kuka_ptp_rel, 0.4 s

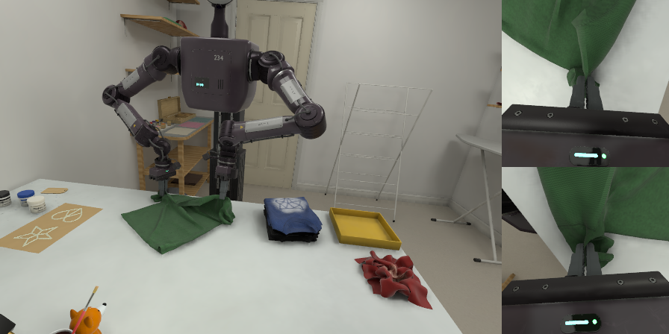R joints 9 58 -69 119 -44 -56 39, 211 -182 30, 7 0 -100, 97 -22 7, 3. L joints 51 40 -105 124 -66 -62 76, 251 112 92, 26 0 -97, -97 0 -26, 3. Torso joints 826. Base. Camera 1106 424 548, -91 -22 -34, -26 96 7

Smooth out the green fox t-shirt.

R: PTP_REL {A1 0.22, A2 0.74, A3 0.58, A4 2.13, A5 -1.40, A6 -1.17, A7 0.86}
R: GRIP(4.3)
L: PTP_REL {A1 0.26, A2 0.28, A3 1.04, A4 0.74, A5 -1.92, A6 0.32, A7 1.21}
L: GRIP(0.0)
